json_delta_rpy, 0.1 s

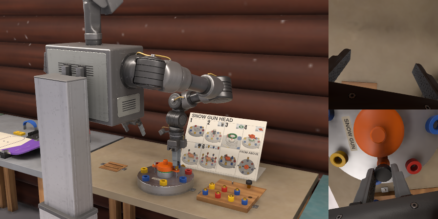R 427 -110 121, 0 -1 -100, 97 23 0, 27. L 549 260 174, 47 0 -88, 0 -100 0, 110. Base. Camera -961 -1136 788, 76 60 -23, 62 -79 -1

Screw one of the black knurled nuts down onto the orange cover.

{"right": {"rotation": {"roll": 0.0, "pitch": 0.0, "yaw": -11.4}, "grip": 0.17}}
